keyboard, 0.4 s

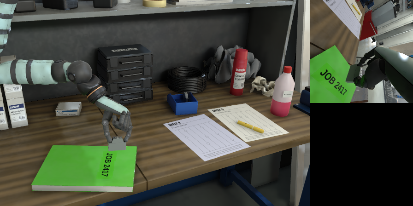R -109 525 854, 4 90 -43, 100 0 9, 23, tips 14 20 124, 23 71 125, 5 45 63, -12 42 56, -28 39 51. Base. Camera 641, 1 42 91, 100 -1 0

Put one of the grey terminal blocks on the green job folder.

> a18 f32 s30 k1 e10 l4 x15
